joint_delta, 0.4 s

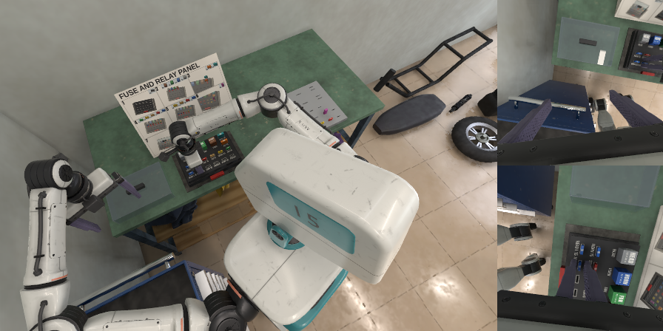R joints 100 7 -105 72 -76 80 -8, 508 -2 901, 0 0 -100, 95 -32 0, 17. L joints 124 47 -100 86 113 -106 40, 468 283 1117, 0 0 -100, 0 -100 0, 128. Torso joints 335. Base. Camera 25 133 1822, 34 -27 -90, -71 -70 -5

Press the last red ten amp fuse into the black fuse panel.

R506502500507500502505501 L500500500501500500500500 B500500500
